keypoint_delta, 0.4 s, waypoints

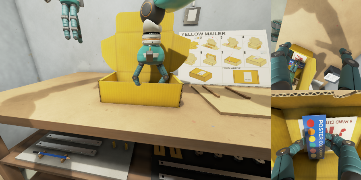R 52 125 367, 1 100 1, -99 1 12, 45, tips 0 -32 145, 12 30 146, -12 30 146. L -225 -53 441, 0 100 0, -29 0 96, 126, tips 0 75 145, 12 -74 147, -12 -74 147. Base. Head 10 20. Camera 156, 0 34 94, 100 0 0

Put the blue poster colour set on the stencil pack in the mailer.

R500501500509500498494500500t500496500i500505500m500504500 L500500501t500499500i500500500m500500501 B500500500
